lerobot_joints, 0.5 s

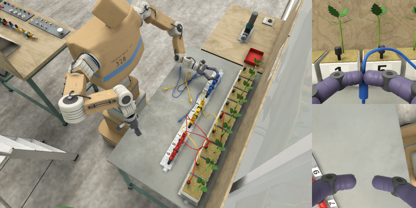R joints 123 50 -118 120 -77 12 -3, 356 -333 1040, 7 -1 -100, -94 34 -7, 18, tips 0 -17 130, 0 17 131. L joints 44 39 -96 76 57 -26 153, 597 316 962, 100 -1 -2, -1 -100 0, 0, tips 0 8 131, 0 -8 132. Torso joints 561. Base. Camera 697 -679 2083, -27 45 -85, 86 51 0
{"right_j1.pos": 123.0, "right_j2.pos": 49.9, "right_j3.pos": -117.7, "right_j4.pos": 119.7, "right_j5.pos": -76.9, "right_j6.pos": 12.5, "right_j7.pos": -3.3, "right_grip.pos": 14, "right_thumb_x.pos": 0.0, "right_thumb_y.pos": -17.3, "right_thumb_z.pos": 130.2, "right_index_x.pos": 0.0, "right_index_y.pos": 17.1, "right_index_z.pos": 130.7, "left_j1.pos": 44.3, "left_j2.pos": 38.9, "left_j3.pos": -96.4, "left_j4.pos": 75.8, "left_j5.pos": 57.0, "left_j6.pos": -25.9, "left_j7.pos": 153.3, "left_grip.pos": 0, "left_thumb_x.pos": 0.0, "left_thumb_y.pos": 7.5, "left_thumb_z.pos": 131.0, "left_index_x.pos": 0.0, "left_index_y.pos": -8.3, "left_index_z.pos": 132.2, "t1.pos": 561.4, "forward.pos": 0.0, "left.pos": 0.0, "turn_left.pos": 0.0}

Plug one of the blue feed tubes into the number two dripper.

{"right_j1.pos": 123.0, "right_j2.pos": 49.9, "right_j3.pos": -117.7, "right_j4.pos": 119.7, "right_j5.pos": -76.9, "right_j6.pos": 12.5, "right_j7.pos": -3.3, "right_grip.pos": 14, "right_thumb_x.pos": 0.0, "right_thumb_y.pos": -17.2, "right_thumb_z.pos": 130.5, "right_index_x.pos": 0.0, "right_index_y.pos": 17.8, "right_index_z.pos": 130.7, "left_j1.pos": 41.8, "left_j2.pos": 35.6, "left_j3.pos": -95.6, "left_j4.pos": 69.0, "left_j5.pos": 57.3, "left_j6.pos": -23.0, "left_j7.pos": 155.5, "left_grip.pos": 0, "left_thumb_x.pos": 0.0, "left_thumb_y.pos": -18.6, "left_thumb_z.pos": 105.4, "left_index_x.pos": 0.0, "left_index_y.pos": 29.8, "left_index_z.pos": 89.2, "t1.pos": 561.4, "forward.pos": -0.1, "left.pos": 0.1, "turn_left.pos": 0.0}
